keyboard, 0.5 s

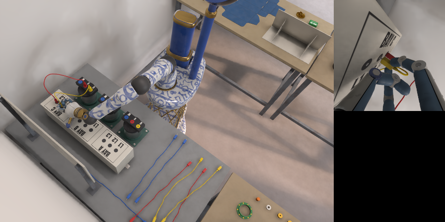R -498 1320 740, -78 38 50, -31 -93 22, 20, tips 0 28 99, 11 4 142, -13 5 145. Base. Camera 1488, 7 87 48, 100 -8 0

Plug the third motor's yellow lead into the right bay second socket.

> r1 x15 thumb 0 0 3 index 17 6 6 middle -18 6 5
